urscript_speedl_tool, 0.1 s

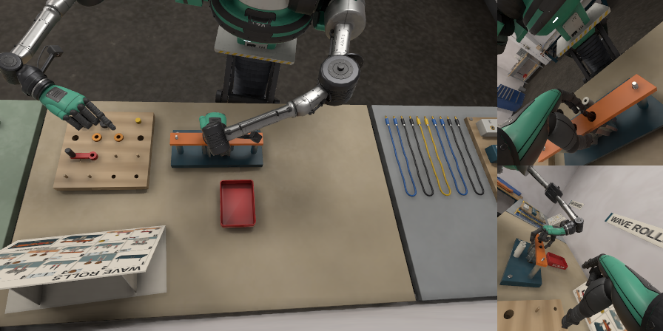R -337 708 416, 45 86 -23, 76 -51 -40, 71, tips 15 -12 123, 15 105 124, 6 43 75, -10 41 66, -21 39 59. L -22 801 445, -5 100 3, 6 3 -100, 50, tips 15 -14 124, 24 -79 126, 6 -79 126, -10 -41 66, -22 -39 59. Base. Camera 924, 9 91 40, 100 -9 0

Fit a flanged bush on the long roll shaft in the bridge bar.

speedl(in_tool([0.005, -0.021, -0.011, 0.11, 0.06, 0.03]), a=5) # right
rq_move(105) # right
set_thumb([0.000, 0.035, 0.002]) # right
set_index([0.008, -0.045, 0.001]) # right
set_middle([0.000, 0.000, 0.000]) # right
set_ring([0.000, 0.000, 0.000]) # right
set_little([0.000, 0.000, 0.000]) # right
speedl(in_tool([0.019, -0.003, -0.108, 0.08, 0.03, -0.18]), a=5) # left
rq_move(122) # left
set_thumb([0.000, 0.000, 0.000]) # left
set_index([0.000, 0.000, 0.000]) # left
set_middle([0.000, 0.000, 0.000]) # left
set_ring([0.000, 0.000, 0.000]) # left
set_little([0.000, 0.000, 0.000]) # left
set_base([0.000, 0.000, 0.00])
